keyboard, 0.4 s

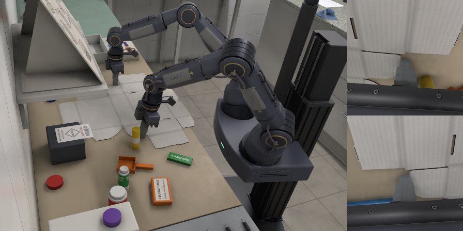R -179 812 1328, 0 100 0, 39 0 -92, 0. L -30 811 975, -16 99 -7, 40 0 -92, 0. Base. Camera 826, 6 59 81, 99 -11 0

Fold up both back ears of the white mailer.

R> d3 r23 s7 L> r1 w1
